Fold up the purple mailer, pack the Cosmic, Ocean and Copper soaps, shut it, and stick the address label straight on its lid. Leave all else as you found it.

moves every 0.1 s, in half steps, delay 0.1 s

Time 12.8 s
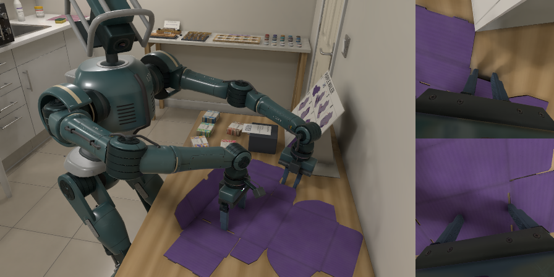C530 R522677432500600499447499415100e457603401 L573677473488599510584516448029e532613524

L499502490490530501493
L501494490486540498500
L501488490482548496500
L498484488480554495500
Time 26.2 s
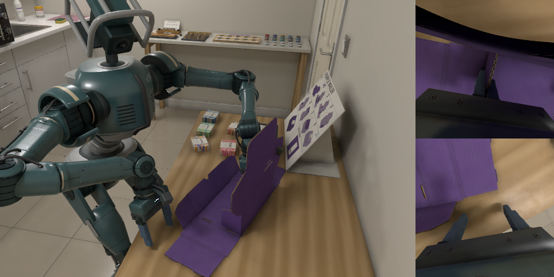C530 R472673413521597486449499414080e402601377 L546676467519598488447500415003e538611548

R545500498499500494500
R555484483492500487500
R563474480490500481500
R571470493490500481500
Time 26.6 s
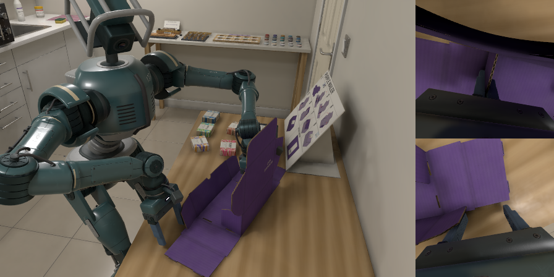C530 R482671411529594483449500414080e408599378 L546676467519598488447500415003e538611548

R575474512490500483500
R568482535
R558490552
R540502566e578492524
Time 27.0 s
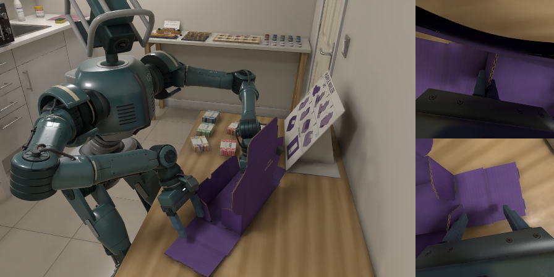C530 R496666416536591478449500414080e421598380 L546676467519598488447500415003e538611548

R521512571500500500500
R506516563
R496518548
R495514526
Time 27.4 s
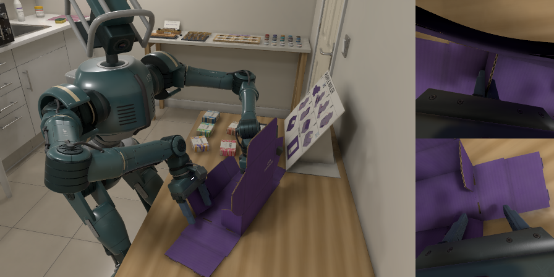C530 R498669429536590478449500414080e433598385 L546676467519598488447500415003e538611548

R497508510
hold
hold
R518486500505500509500
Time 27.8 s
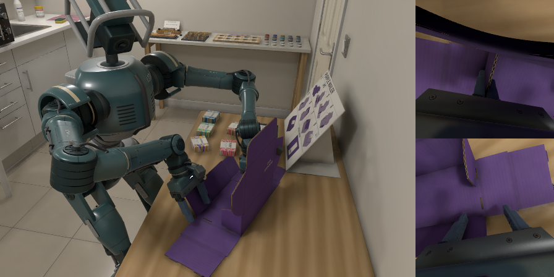C530 R497669431537590478449500414080e434599385 L546676467519598488447500415003e538611548

R532468502510502517482
R532452502514508520500
R518444498518518520500
R503434492522534519500
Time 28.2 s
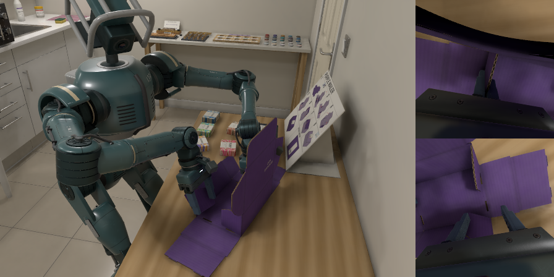C530 R502662431526595484445501416066e437595387 L546676467519598488447500415003e538611548

R495430491524550519500
R495452493520562515500
R501478496515572510500
R502498496509576505500e509490507
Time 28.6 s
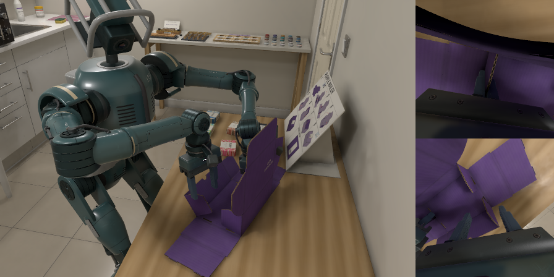C530 R501650430510599493414505449062e437591388 L546676467519598488447500415003e538611548

R502502496507576505500
R499504496508576503500
R494508497510576503500
R492508497510576503500
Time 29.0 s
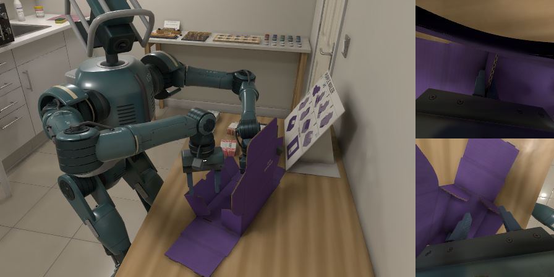C530 R500650429504600495400504501062e437590388 L546676467519598488447500415003e538611548

R490506497507574505500
R490504497505566505500
R492506497506554503500
R496504499504532502500
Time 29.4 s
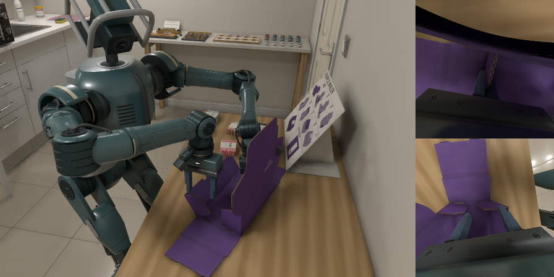C530 R498651429501600499412501547062e436590387 L546676467519598488447500415003e538611548

hold
hold
R502502498
R502506498
R504520497e500500500
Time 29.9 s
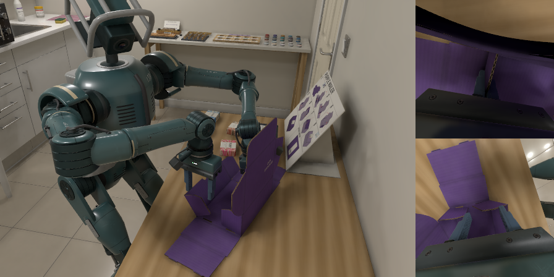C530 R497651429500600499414500552062e436590387 L546676467519598488447500415003e538611548

R508536497
R519532490
R528520483
R537510478
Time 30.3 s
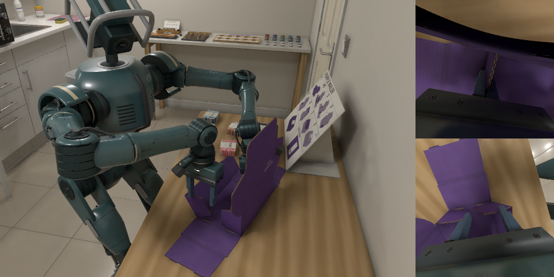C530 R500656427500600500414500551062e438592388 L546676467519598489447501415003e538611547

R539514477
R539520479500500498500
R533524480
R524528487
